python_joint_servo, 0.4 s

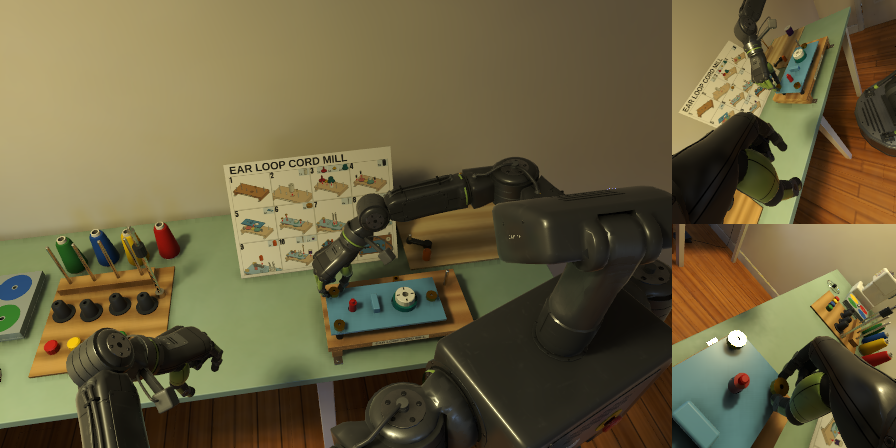R joints 86 12 -99 80 101 -45 -23, 472 103 858, 0 0 -100, 8 100 0, 8, tips 14 30 124, 16 63 125, 7 44 66, -10 41 59, -21 40 53. L joints 76 99 -68 103 127 -81 -62, 331 432 995, -1 -1 -100, -40 92 0, 25, tips 15 -19 125, 15 -74 125, 7 -44 74, -10 -41 66, -21 -39 60. Torso joints 376. Base. Camera -144 405 1770, 63 -32 -71, -48 -87 -3
right.servo_j([1.496, 0.210, -1.725, 1.401, 1.766, -0.779, -0.408])
right.gripper.move(0.008)
right.move_thumb(0.014, 0.030, 0.124)
right.move_index(0.016, 0.063, 0.125)
right.move_middle(0.007, 0.044, 0.066)
right.move_ring(-0.010, 0.041, 0.059)
right.move_little(-0.021, 0.040, 0.053)
left.servo_j([1.335, 1.722, -1.181, 1.791, 2.212, -1.410, -1.078])
left.gripper.move(0.025)
left.move_thumb(0.015, -0.019, 0.125)
left.move_index(0.015, -0.074, 0.125)
left.move_middle(0.007, -0.044, 0.074)
left.move_ring(-0.010, -0.041, 0.066)
left.move_little(-0.021, -0.039, 0.060)
torso.move(0.376)
base.move(0.000, 0.000, 0.000)

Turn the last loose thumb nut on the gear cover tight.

right.servo_j([1.452, 0.240, -1.689, 1.633, 1.067, -0.878, 0.649])
right.gripper.move(0.000)
right.move_thumb(0.018, 0.045, 0.120)
right.move_index(0.018, 0.046, 0.119)
right.move_middle(0.007, 0.045, 0.063)
right.move_ring(-0.010, 0.041, 0.057)
right.move_little(-0.021, 0.041, 0.051)
left.servo_j([1.333, 1.724, -1.184, 1.793, 2.211, -1.404, -1.081])
left.move_thumb(0.015, -0.019, 0.124)
left.move_ring(-0.010, -0.040, 0.065)
left.move_little(-0.022, -0.039, 0.059)
torso.move(0.378)
base.move(0.000, 0.000, -0.001)
